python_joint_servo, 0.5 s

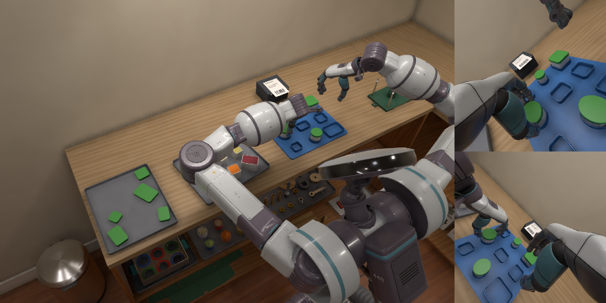R joints 126 81 -63 119 89 -79 23, 641 -387 192, 0 0 -100, 96 29 0, 61, tips 21 17 153, 34 98 155, 10 99 155. L joints 134 16 -90 108 62 -79 75, 687 -194 63, 0 0 -100, -94 34 0, 53, tips 21 -20 153, 34 -94 154, 9 -93 154. Torso joints 274. Base. Camera -148 640 1248, 55 -35 -76, -55 -84 -1
right.servo_j([2.192, 1.410, -1.100, 2.077, 1.551, -1.374, 0.395])
right.gripper.move(0.061)
right.move_thumb(0.021, 0.017, 0.153)
right.move_index(0.034, 0.098, 0.155)
right.move_middle(0.010, 0.099, 0.155)
left.servo_j([2.332, 0.275, -1.566, 1.880, 1.079, -1.387, 1.314])
left.gripper.move(0.053)
left.move_thumb(0.021, -0.020, 0.153)
left.move_index(0.034, -0.094, 0.154)
left.move_middle(0.009, -0.093, 0.154)
torso.move(0.274)
base.move(0.000, 0.000, 0.000)

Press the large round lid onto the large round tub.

right.servo_j([2.193, 1.409, -1.100, 2.076, 1.552, -1.376, 0.395])
right.move_middle(0.010, 0.099, 0.154)
left.servo_j([2.328, 0.274, -1.568, 1.879, 1.076, -1.387, 1.315])
left.gripper.move(0.037)
left.move_thumb(0.023, -0.037, 0.150)
left.move_index(0.033, -0.087, 0.153)
left.move_middle(0.009, -0.085, 0.153)
torso.move(0.273)
